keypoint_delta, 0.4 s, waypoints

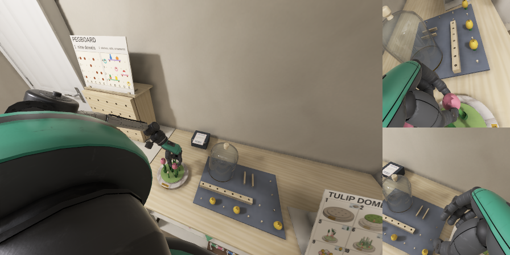R 400 236 117, -40 91 12, 29 1 96, 30, tips 15 24 125, 21 69 126, 4 70 125, -12 70 122, -28 72 109. L -89 566 405, -1 97 -24, -100 -1 3, 11, tips 16 -30 125, 15 -65 125, 7 -45 62, -10 -43 56, -22 -42 51. Base. Head 42 38. Camera 716, 0 62 79, 100 0 0

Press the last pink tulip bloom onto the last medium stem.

R500500501501500503499500495t500500500i500500500m500499500l500500500 L500501499495500500504501500t500503500i500498500m500500500r500500500l500500500 B500500500
